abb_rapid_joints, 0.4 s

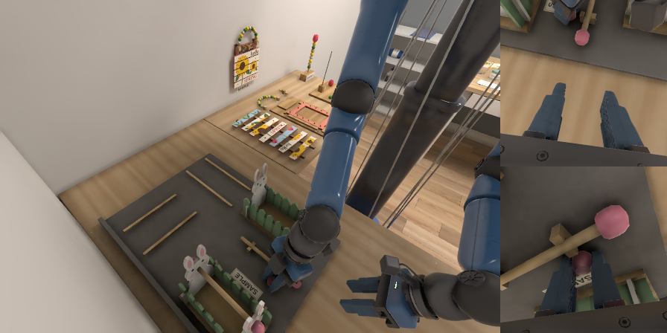R joints -23 36 39 -17 -59 48, 655 -34 826, 35 -12 -93, 32 95 0, 21. L joints 4 15 78 35 -82 91, 574 119 885, 22 -56 -80, -98 -16 -16, 42. Torso joints 763. Base. Camera 869 56 1438, -53 -47 -70, -70 72 5
T_ROB_R: MoveAbsJ [-22.8,35.7,38.9,-16.9,-59.0,48.3], vmax, fine, tool0;
T_ROB_R: g_MoveTo 21.4;
T_ROB_L: MoveAbsJ [3.6,14.5,78.3,35.4,-81.8,90.7], vmax, fine, tool0;
T_ROB_L: g_MoveTo 42.2;
Set_torso [762.9];
Set_base [0.0,0.0,0.0];

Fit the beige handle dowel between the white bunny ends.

T_ROB_R: MoveAbsJ [-19.5,32.6,51.9,-10.4,-68.3,43.2], vmax, fine, tool0;
T_ROB_R: g_MoveTo 0.0;
T_ROB_L: MoveAbsJ [-0.9,18.9,73.5,31.0,-82.4,95.2], vmax, fine, tool0;
Set_base [0.0,0.1,0.0];
